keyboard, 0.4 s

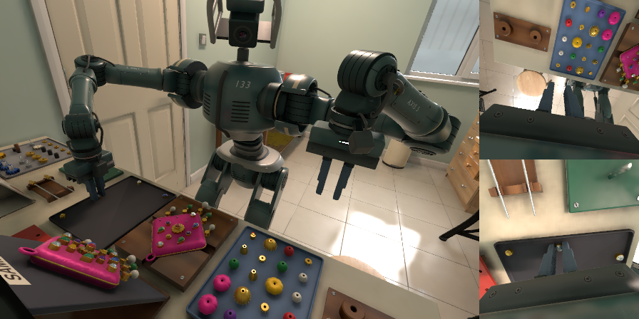R -384 432 553, -1 100 0, 36 0 93, 14. L 187 240 362, -1 100 1, -89 -1 46, 20. Base. Camera 451, 3 46 89, 100 -7 0

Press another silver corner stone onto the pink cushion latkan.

R> r6 x14
